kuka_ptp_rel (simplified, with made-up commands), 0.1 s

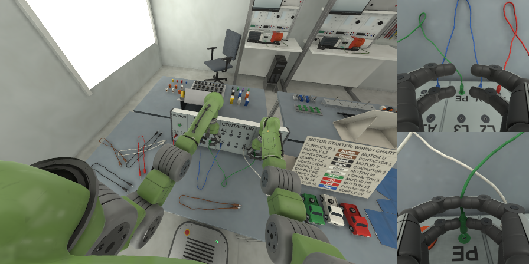R joints 2 28 35 29 135 126 45, 587 -216 929, -18 0 -98, 2 100 -1, 0, tips 18 -8 130, 18 4 128, -18 11 132, -18 -11 132. L joints -14 12 76 15 62 -147 -16, 535 74 1057, -17 0 -98, 0 100 0, 19, tips 18 17 131, 18 -18 131, -18 -18 131, -18 17 130. Torso joints 821. Base. Head 14 50. Camera 110 19 1663, 62 16 -77, 25 -97 0

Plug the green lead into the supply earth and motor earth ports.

R: PTP_REL {A1 -0.10, A2 1.28, A3 -1.33, A4 -0.47, A5 0.51, A6 -0.81, A7 0.60}
L: GRIP(18.8)
